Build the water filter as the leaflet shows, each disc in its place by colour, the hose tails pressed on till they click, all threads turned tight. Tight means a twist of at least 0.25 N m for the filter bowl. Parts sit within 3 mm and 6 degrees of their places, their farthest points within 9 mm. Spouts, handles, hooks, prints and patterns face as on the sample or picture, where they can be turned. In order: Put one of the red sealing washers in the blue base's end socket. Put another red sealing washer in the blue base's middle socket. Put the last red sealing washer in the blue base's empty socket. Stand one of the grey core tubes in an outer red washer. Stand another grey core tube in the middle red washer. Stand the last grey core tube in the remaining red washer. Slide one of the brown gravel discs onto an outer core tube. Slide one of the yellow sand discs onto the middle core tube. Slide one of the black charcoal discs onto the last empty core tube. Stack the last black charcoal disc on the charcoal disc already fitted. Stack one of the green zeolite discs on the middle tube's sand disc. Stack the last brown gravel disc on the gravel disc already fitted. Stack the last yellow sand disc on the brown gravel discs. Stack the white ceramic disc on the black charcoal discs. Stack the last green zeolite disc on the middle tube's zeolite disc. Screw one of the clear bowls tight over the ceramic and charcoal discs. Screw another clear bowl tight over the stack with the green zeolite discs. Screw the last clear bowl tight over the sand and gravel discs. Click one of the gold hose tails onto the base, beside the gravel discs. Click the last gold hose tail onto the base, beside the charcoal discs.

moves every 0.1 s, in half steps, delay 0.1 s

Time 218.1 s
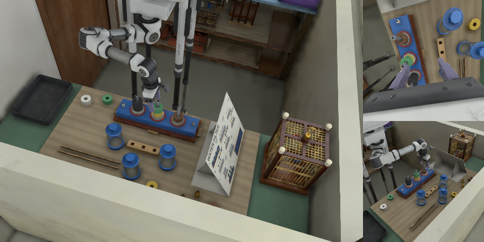C554 R491794480516599496472501404072e413750540

R495470423496500491500
R497480443
R498488462498500497500
hold
R498498494
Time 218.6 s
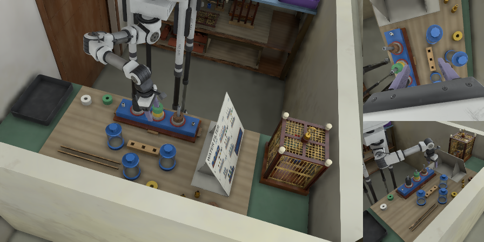C554 R491789465522597494472501404072e417751535

hold
hold
hold
B500503500
B501507500
B502512500
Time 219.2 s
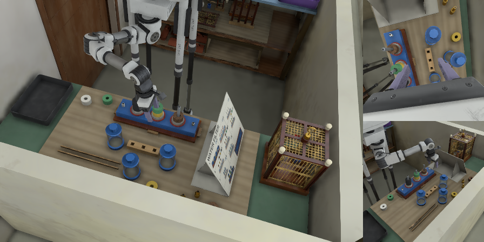C554 R491788464523597494472500404072e418751534

B503517500
B503522500
B503526500
B504530501
B505534501
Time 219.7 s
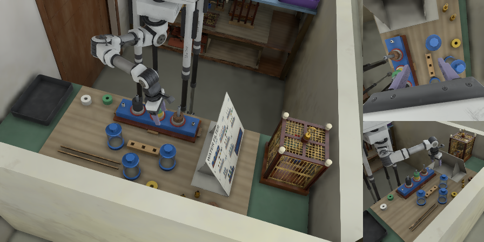C554 R501788460523597494472500404072e426751531

B505538500
B505540500
B505542500
B506543501
R500502500 B506545500
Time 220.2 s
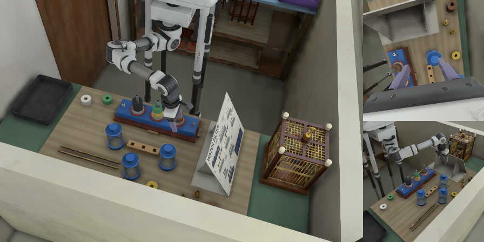C554 R520788452522597494472500404072e445751522

B506545500
B506545500
B506544501
B506543501
B506541501
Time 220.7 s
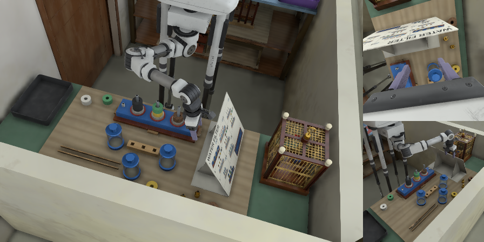C554 R544789441522597494472500404072e471751511

B505538500
B505535500
B504531500
B504528500
B503524500
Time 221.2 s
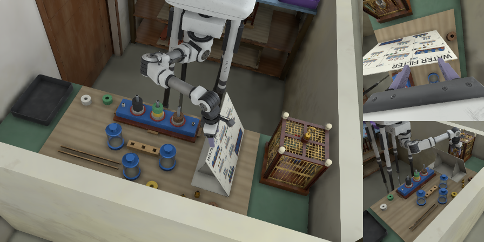C554 R561789434522597494473500404072e487751504

B502519500
B502514500
B501509500
hold
hold
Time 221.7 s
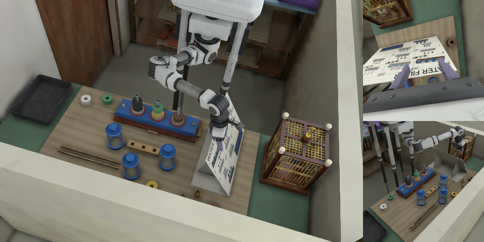C554 R567789431522597494473500404072e493751501

hold
hold
hold
hold
hold
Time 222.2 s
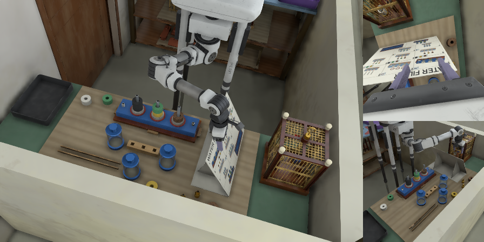C554 R567789431522597494473500404072e493751501

R499488484499500498500
R498480465499500496506
R493484434498500494500
R490500409497500492500
R489514393496500491500
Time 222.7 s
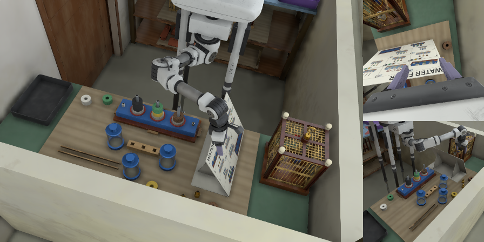C554 R566786422526596493473500404078e496752498

R489524390496500488500
R488536391495502489500
R490550398496502491500
R493566410496500491500
R495582426496500491500
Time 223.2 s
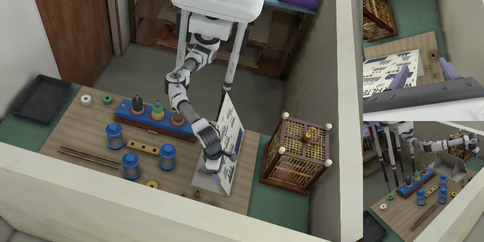C554 R563797393536593491473501404078e516762483

R493598449495502493500
R495606469497502495500
R500612486497500495500
R501614494497500495500
R502612499
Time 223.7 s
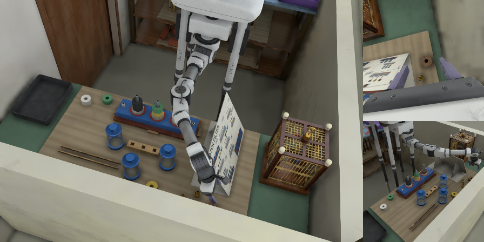C554 R563821385540591489472500404078e519774480

R500610500498500497500
R502602499499500496500
R500590500499502496500
R502566499
R500544500499500498500
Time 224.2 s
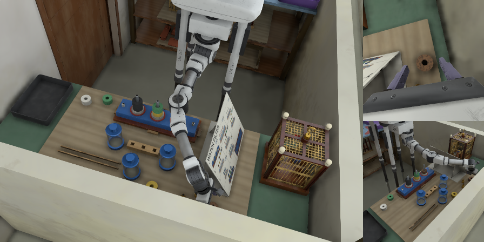C554 R563849385543589488472500404078e518790481

R500520500
R500506500
hold
R500500500
R500502500
R503510500
R506522498
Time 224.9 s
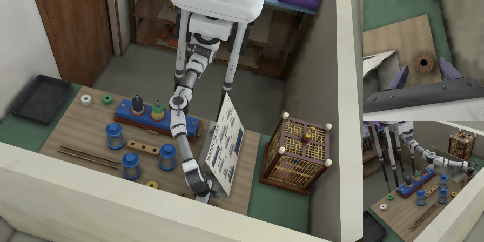C554 R563852385544589487472500404078e518792481

R504534499
R502540499
R499536498
R500526500
R501514502
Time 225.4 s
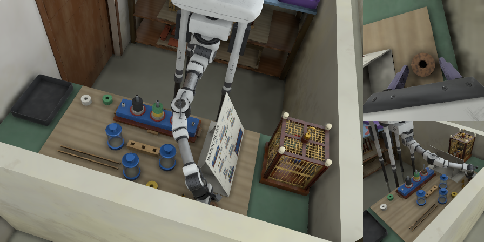C554 R564861385544589488472500404078e521796481

hold
hold
R500500500500500500473
hold
hold
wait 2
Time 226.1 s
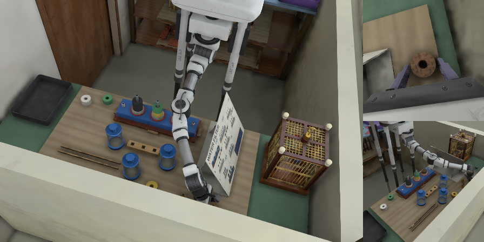C554 R564861385544589488472500404056e521797481

hold
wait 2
R496478501
R489456505
R467434518
R445428533
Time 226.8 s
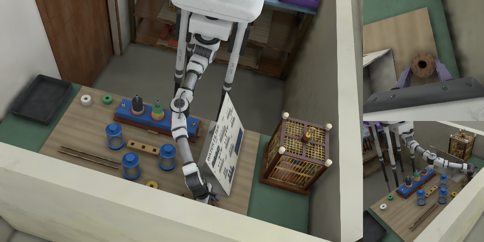C554 R563856386544589488472500404055e515793483

R429426549
R429432562
R434440573
R441444583
R448448590
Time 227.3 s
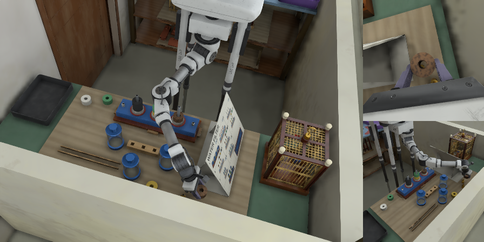C554 R547840398544589487472500404055e495787494

R453452596
R458456600
R462460602
R464462603
R465464604
